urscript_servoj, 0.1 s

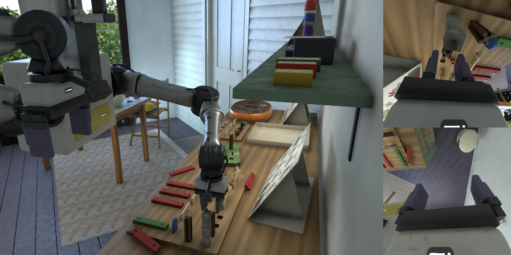R joints 16 119 3 125 124 -89 31, 312 -413 501, 0 0 -100, 0 -100 0, 94. L joints 78 11 -102 88 79 -75 -17, 494 -23 130, 0 0 -100, -100 10 0, 36. Torso joints 557. Base. Camera 664 -821 690, -26 91 -34, 96 27 -2
servoj([0.2747, 2.0819, 0.0493, 2.1797, 2.1707, -1.5578, 0.5460]) # right
rq_move(0) # right
servoj([1.3657, 0.2003, -1.7847, 1.5307, 1.3729, -1.3118, -0.2909]) # left
rq_move(157) # left
set_torso([0.557])
set_base([0.000, 0.000, 0.0000])

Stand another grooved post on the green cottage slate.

servoj([1.3483, 0.1998, -1.7917, 1.5162, 1.3590, -1.2988, -0.2989]) # left
set_base([0.000, 0.000, -0.0001])
